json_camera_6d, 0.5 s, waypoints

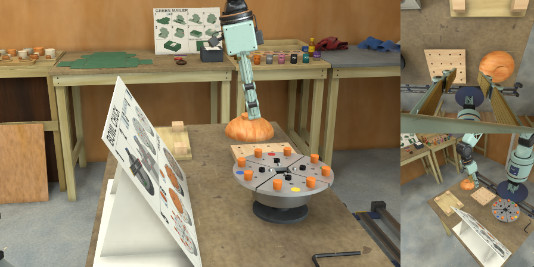R 148 -77 1338, 21 93 30, 4 -32 95, 72. Base. Camera 507, -1 -94 -34
{"arm": {"position": [0.148, -0.077, 1.338], "rotation": [-0.978, 0.183, 0.103, 0.040, -0.318, 0.947], "gripper": 0.072}, "base": [0.000, 0.000, 0.000]}

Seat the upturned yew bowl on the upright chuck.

{"arm": {"position": [0.155, -0.102, 1.464], "rotation": [-0.994, 0.050, -0.093, -0.104, -0.334, 0.937], "gripper": 0.072}, "base": [0.000, 0.000, 0.000]}
